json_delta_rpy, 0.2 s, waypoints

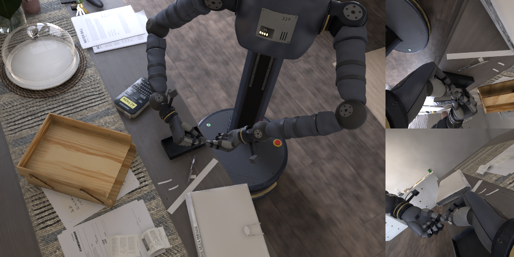R 414 -157 94, -8 94 -34, 100 9 0, 0, tips 15 42 125, 16 54 125, 6 45 64, -10 42 58, -22 41 52. L 411 -130 76, 19 -98 -11, 22 -7 97, 0, tips 7 -49 122, 18 -41 122, 6 -43 73, -10 -40 66, -21 -39 60. Camera 1285 -43 1433, -56 -10 -82, -26 96 7

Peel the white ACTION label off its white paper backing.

{"right": {"position": {"x": 0.1, "y": 0.1, "z": 0.1}, "thumb": {"thumb_x": 1.0, "thumb_y": 6.0, "thumb_z": -2.0}, "index": {"index_x": 0.7, "index_y": -6.1, "index_z": -2.2}, "middle": {"middle_x": 0.0, "middle_y": 0.0, "middle_z": 0.1}, "ring": {"ring_x": -0.1, "ring_y": 0.1, "ring_z": 0.2}, "little": {"little_x": 0.3, "little_y": 0.0, "little_z": 0.2}}, "left": {"position": {"x": -0.1, "y": -0.1, "z": 0.1}, "grip": 0.06, "thumb": {"thumb_x": 7.0, "thumb_y": 18.0, "thumb_z": 3.0}, "index": {"index_x": -3.0, "index_y": -21.0, "index_z": 4.0}, "middle": {"middle_x": 0.0, "middle_y": 0.2, "middle_z": 0.1}, "ring": {"ring_x": 0.0, "ring_y": 0.0, "ring_z": 0.2}, "little": {"little_x": 0.3, "little_y": 0.0, "little_z": 0.0}}}
